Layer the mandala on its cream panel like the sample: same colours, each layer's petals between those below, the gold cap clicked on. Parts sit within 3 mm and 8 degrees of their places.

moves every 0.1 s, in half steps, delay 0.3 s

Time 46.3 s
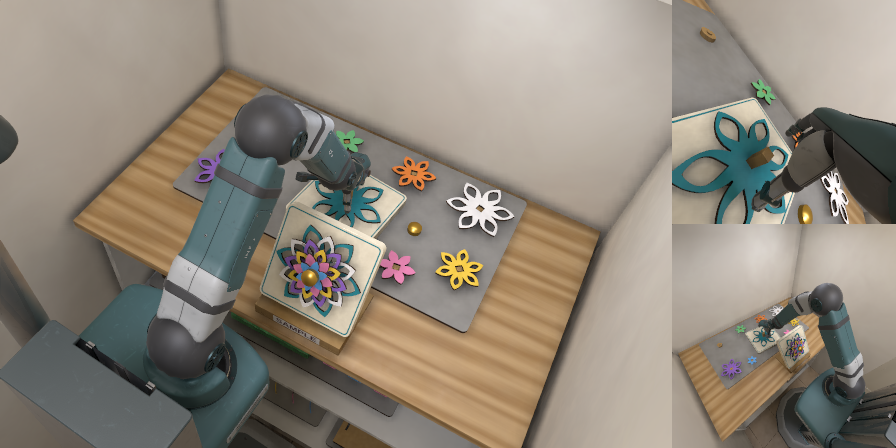C553 R532779484516599503540491591066t515492624i516603624m507543574e488659410

R609504494495506494500
R609506494495506494500
R609506494493504493500
R609506494493504493500
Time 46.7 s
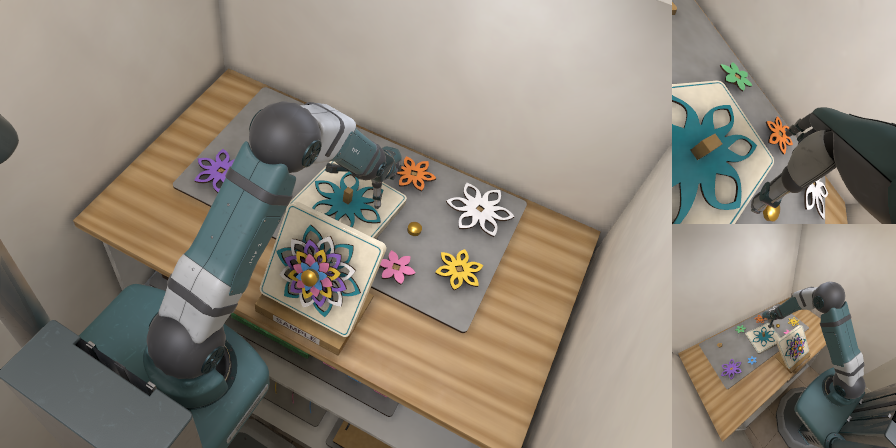C553 R551775483519598498544493590068t515491624i516603624m507543574e494661408

R609504494493504493500
R606506493495502494500
R603508493495502494500
R599512495495502494500
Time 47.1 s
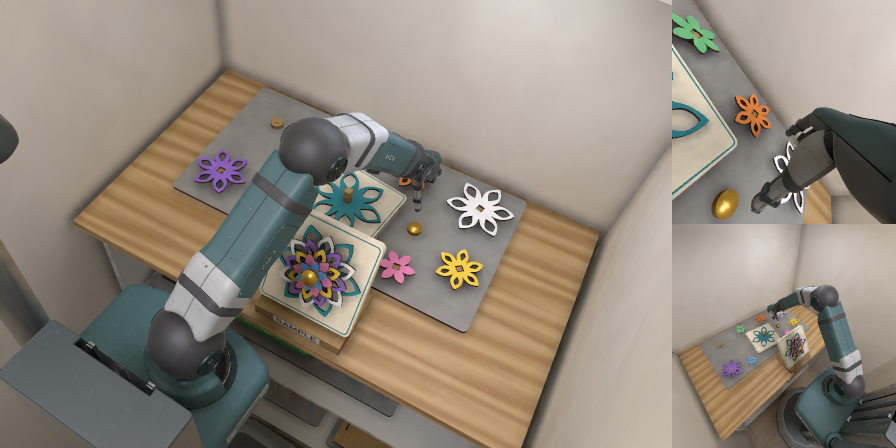C553 R571776483523597493546495589068t515491624i516603624m507543574e504670410

R586518496496500493500
R569524495497500494500
R548530496497500497500
R528534498
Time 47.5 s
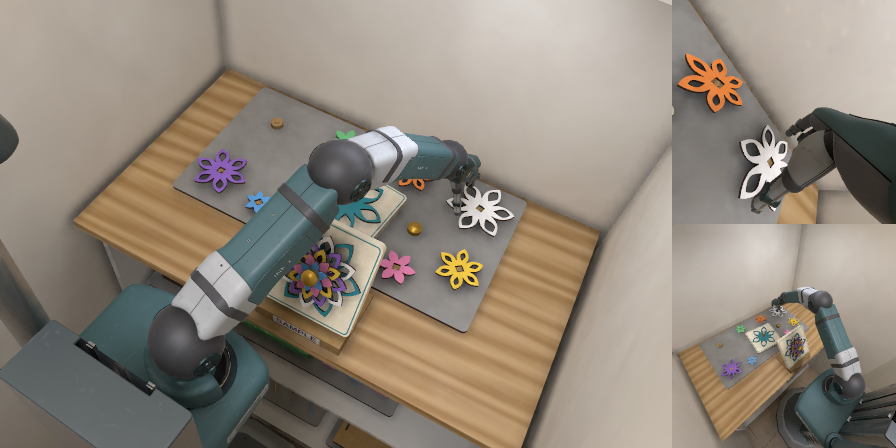C553 R597778481526596487548498588068t515491624i516603624m507543574e514683411

R513528499500500497500
R504518499
R500508500
R500504500
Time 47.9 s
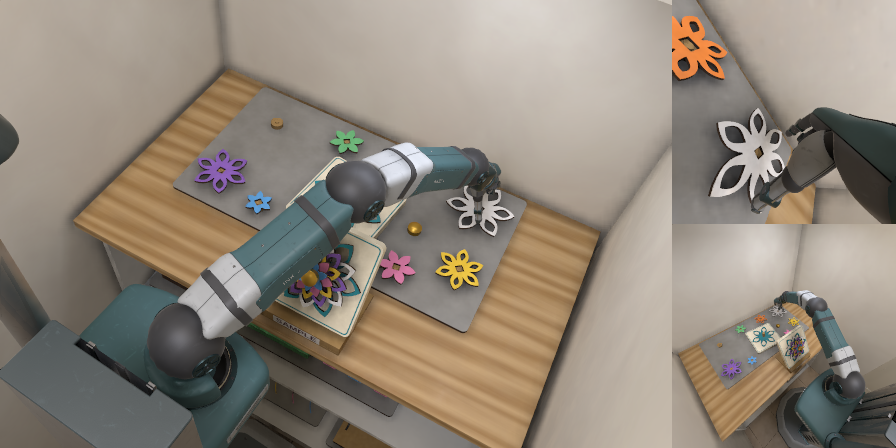C553 R608784480528595485548500588068t515491624i516603624m507543574e520694412

hold
hold
hold
hold
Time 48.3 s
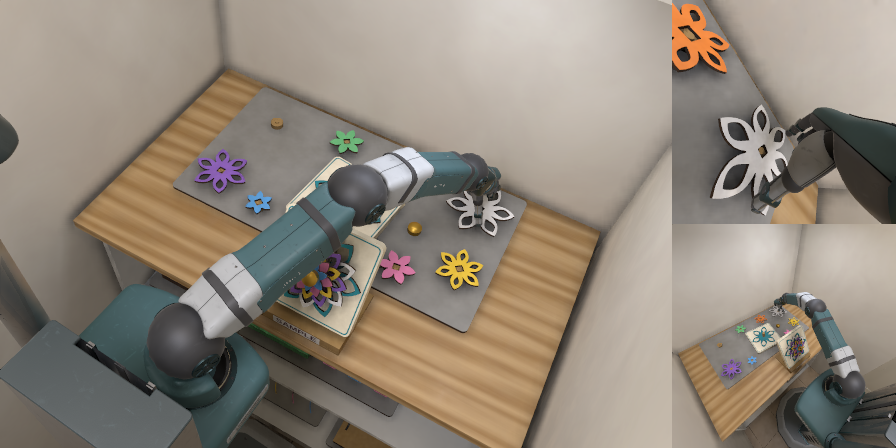C553 R608786480529595486548499588068t515491624i516603624m507543574e521696412

hold
R500516500
R500532500
R501538501
R501530501501502501500
R499516499504508507500
R500504497507516513500
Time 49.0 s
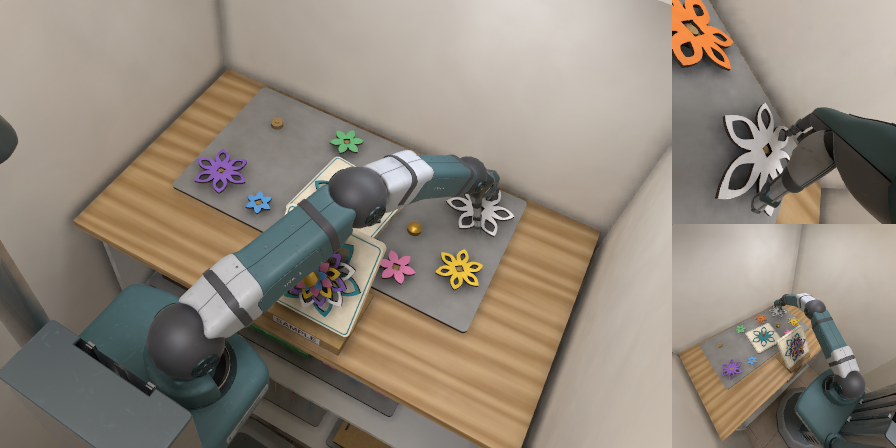C553 R608790480529595485548499588068t515491624i516603624m507543574e521698412

R500500497509522516500
R500500497512526516500
R502498496515528516500
R502498496515528516500
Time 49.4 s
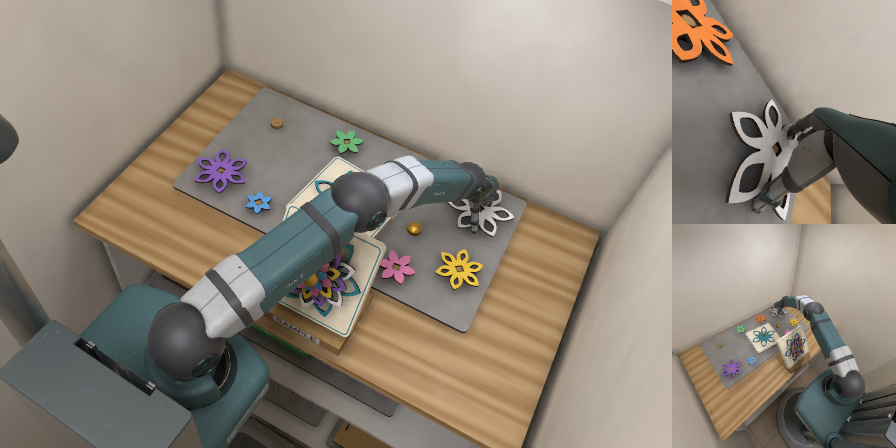C553 R608794480523596486554499584068t515491624i516603624m507543574e522702413

R502498496514528515500
R500500497512526513500
R499500499507514507500
R499498501500500500500
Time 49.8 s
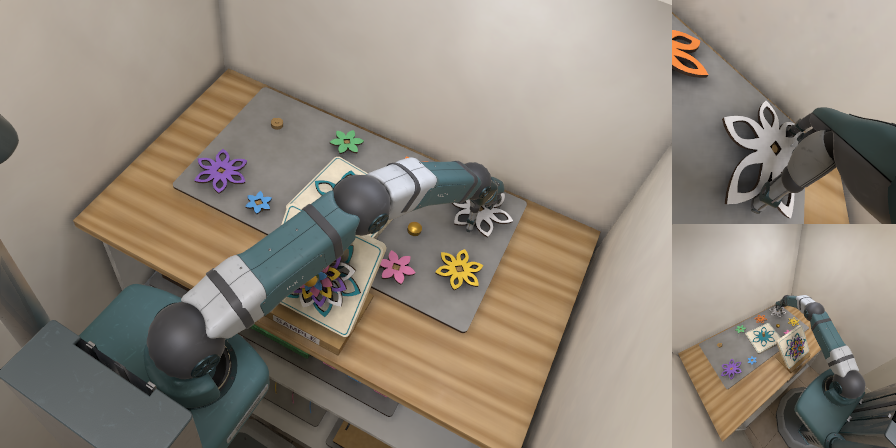C553 R608794480511599492568499574068t515491624i516603624m507543574e523702412

R499498501496492496500
R499498501496490496500
R500500500497494497500
hold
